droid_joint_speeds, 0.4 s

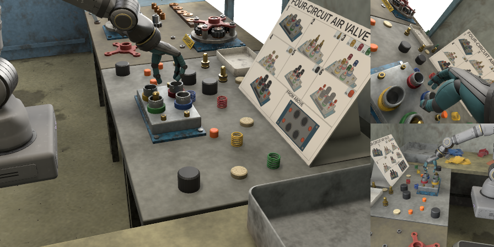R joints 10 1 3 117 22 29 -34, 486 -8 111, 0 0 -100, 98 19 -1, 35, tips 12 15 104, 20 63 105, 5 63 105. Torso joints 509. Base. Camera 260 -1034 562, 22 84 -49, 96 -27 -2

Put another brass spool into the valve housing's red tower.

[-0.43, 0.68, -0.02, -0.83, -0.61, 0.07, 0.84, 0.56, 0.000, 0.000, 0.000, 0.000, 0.000, 0.000, 0.000, 0.000, 0.000, 0.000, 0.000, 0.000, 0.000]
